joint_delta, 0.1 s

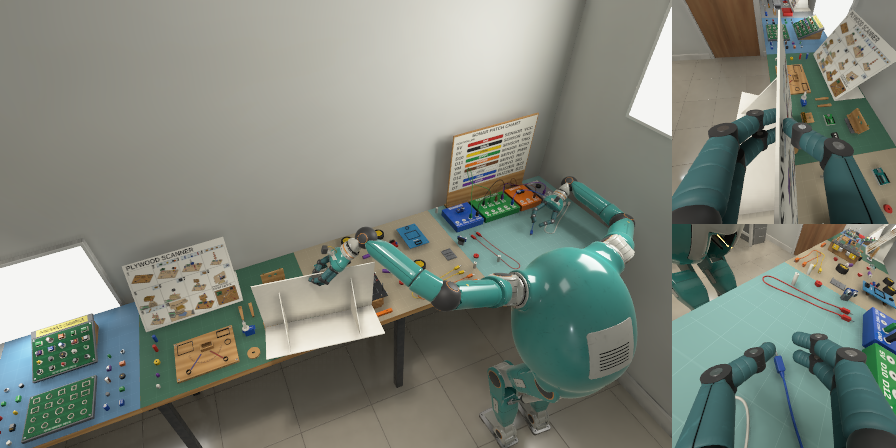R joints 57 67 -19 74 128 -101 -21, 480 -284 893, -26 82 -51, 81 47 34, 18, tips 0 -18 145, 12 17 146, -12 17 147. L joints 81 134 -54 72 -103 73 -39, 287 850 1217, 15 77 -62, 98 -18 2, 0, tips 0 5 145, 12 -10 145, -12 -7 145. Torso joints 398. Base. Camera -691 1020 2305, 73 -20 -66, -33 -94 -8

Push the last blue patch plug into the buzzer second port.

R517467477461472483462499t500500500i500500500m500500500 L500501501501500501500500t500474483i500522489m500527483 B500500500
